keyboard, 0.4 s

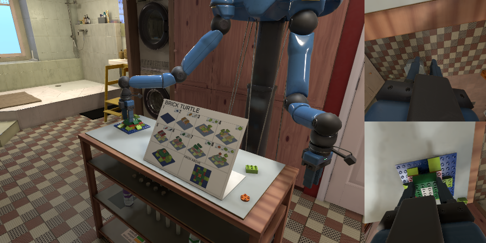R -330 482 1282, 0 100 0, -70 0 72, 56. L 462 490 667, -2 100 0, 86 1 51, 29. Base. Camera 554, 0 36 93, 100 0 0

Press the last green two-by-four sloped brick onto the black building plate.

R> a1 r13 x11
